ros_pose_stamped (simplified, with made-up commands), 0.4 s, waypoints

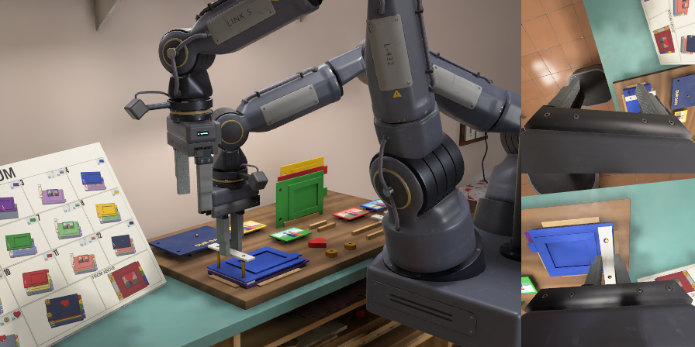R 404 286 83, 0 0 -100, -1 100 0, 19. L 320 431 230, 0 0 -100, 94 -34 0, 96. Base. Camera -524 1078 519, 71 -67 -24, -69 -73 -2
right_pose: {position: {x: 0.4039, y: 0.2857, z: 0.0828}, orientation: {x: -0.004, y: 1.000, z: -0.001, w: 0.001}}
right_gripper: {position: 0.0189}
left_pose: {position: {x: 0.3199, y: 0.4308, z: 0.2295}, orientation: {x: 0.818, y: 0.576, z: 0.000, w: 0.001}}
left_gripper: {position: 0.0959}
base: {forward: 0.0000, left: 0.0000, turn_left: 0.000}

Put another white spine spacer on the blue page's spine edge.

right_pose: {position: {x: 0.4042, y: 0.2857, z: 0.0731}, orientation: {x: -0.004, y: 1.000, z: 0.000, w: 0.001}}
right_gripper: {position: 0.0000}
base: {forward: 0.0001, left: 0.0000, turn_left: 0.000}
